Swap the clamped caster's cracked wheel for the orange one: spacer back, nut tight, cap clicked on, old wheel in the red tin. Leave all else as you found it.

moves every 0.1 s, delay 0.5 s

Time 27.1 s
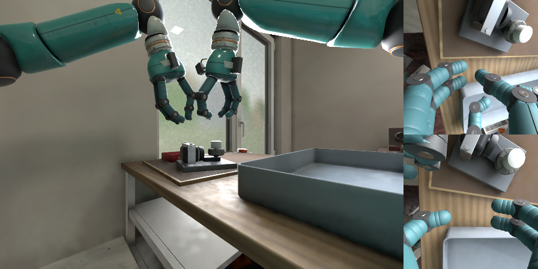C500 R511489343491597524568488572047t500467630i512532631m488532631e582458303 L490487345532594514572467560010t500514646i512487647m488487647e409466314 E508500

hold
hold
hold
hold
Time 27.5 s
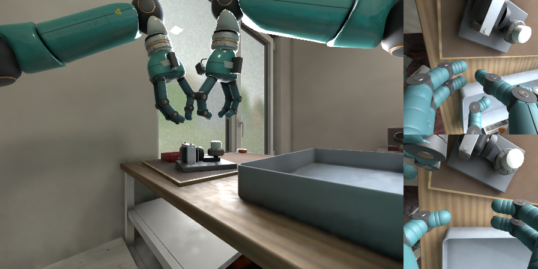C500 R511489343491597524568488572047t500467630i512532631m488532631e582458303 L490487345532594514572467560010t500514646i512487647m488487647e409466314 E508500

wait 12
R510501503500501500500 L510501503500501500500
R520501506500502499500 L520501507500502500500
R530502509500504499500 L530502511500503500500
R533503510500504499500 L534502512500504500500
R529503509501503499500 L530502510500503500500
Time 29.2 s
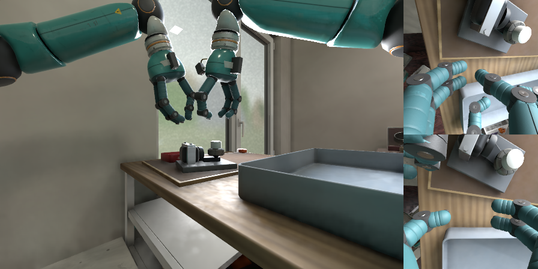C500 R511489343491597524568488572047t500467630i512532631m488532631e582458303 L490487345532594514572467560010t500514646i512487647m488487647e409466314 E508500

R521501506501503499500 L522501508500502500500
R511500503 L511501504
L504500501501501500500
hold
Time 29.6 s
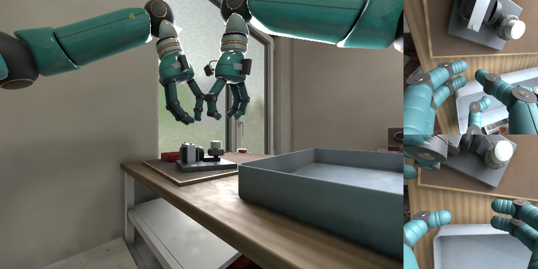C500 R519489346493597525570487570047t500467630i512532631m488532631e587459302 L498487347532594513574467559010t500514646i512487647m488487647e417466317 E508500

hold
hold
B502504499
B504508499
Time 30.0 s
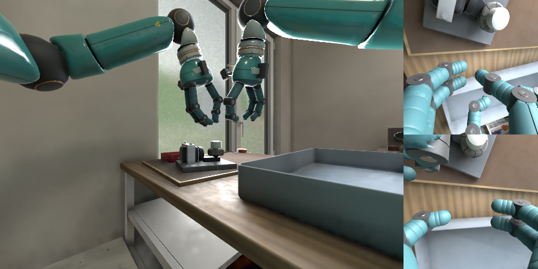C500 R529490349495596526573486567047t500467630i512532631m488532631e593460300 L507488351532594511576468556010t500514646i512487647m488487647e426466320 E508500

B504509499
L499500501
hold
B500500500
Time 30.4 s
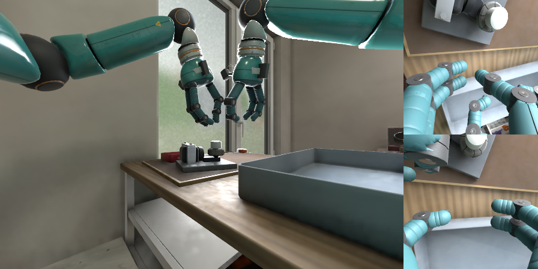C500 R529490349495596526573486567047t500467630i512532631m488532631e593460300 L507488351532594512577467555010t500514646i512487647m488487647e427466320 E508500

B501502500
B502503499
B502504499
B502504499
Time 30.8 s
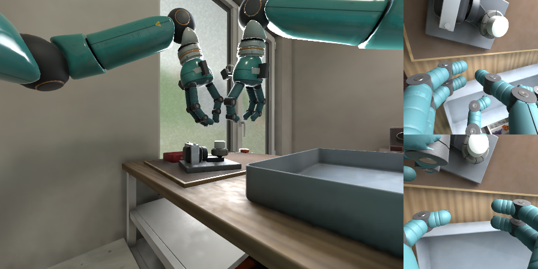C500 R529490349495597526573486567047t500467630i512532631m488532631e593460300 L507488351532594512577467555010t500514646i512487647m488487647e427466320 E508500

B502505500
B503506500
B503506499
B503507498
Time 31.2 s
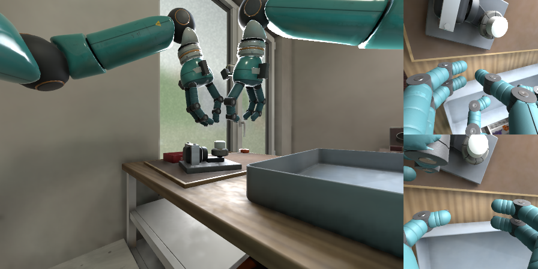C500 R529490349495597526573486567047t500467630i512532631m488532631e593460300 L507488351532594512577467555010t500514646i512487647m488487647e427466320 E508500

B504507499
B504508499
B504508499
B504509499
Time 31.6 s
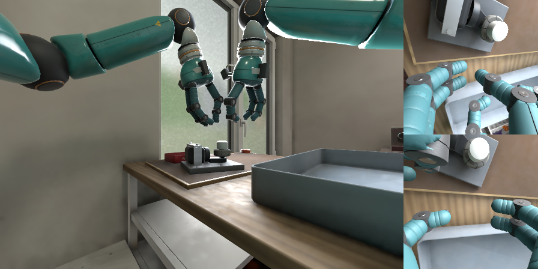C500 R529490349495596526573486567047t500467630i512532631m488532631e593460300 L507488351532594512577467555010t500514646i512487647m488487647e427466320 E508500

B505509499
B505509498
B505510498
B504510499
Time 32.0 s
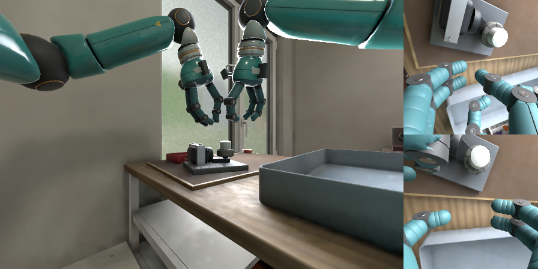C500 R529490349495597526573486567047t500467630i512532631m488532631e593460300 L507488351532594512577467555010t500514646i512487647m488487647e427466320 E508500

B504510499
B505509499
B505509498
B505510498
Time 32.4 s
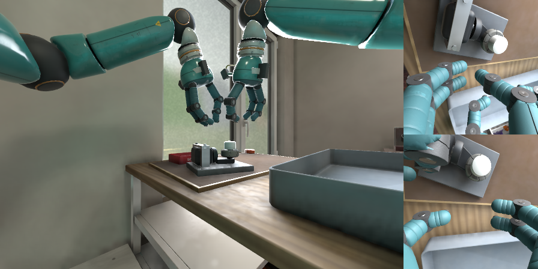C500 R529490349495597526573486567047t500467630i512532631m488532631e593460300 L507488351532594512577467555010t500514646i512487647m488487647e427466320 E508500

B504510499
B504509499
B504508499
B504508498
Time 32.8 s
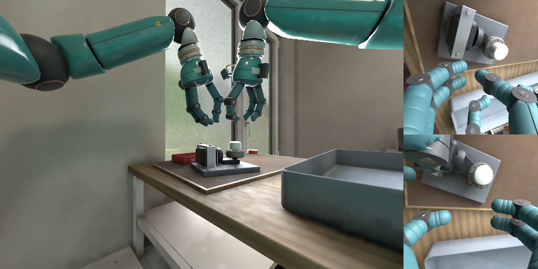C500 R529490349495596526573486567047t500467630i512532631m488532631e593460300 L507488351532594512577467555010t500514646i512487647m488487647e427466320 E508500

B504508499
B504508499
B504507499
B503506499
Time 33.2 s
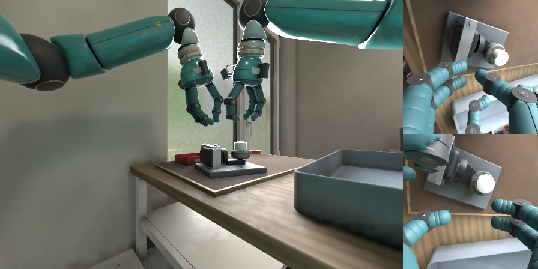C500 R529490349495596526573486567047t500467630i512532631m488532631e593460300 L507488351532594512577467555010t500514646i512487647m488487647e427466320 E508500

B503506499
B502505499
B502504499
B502504500
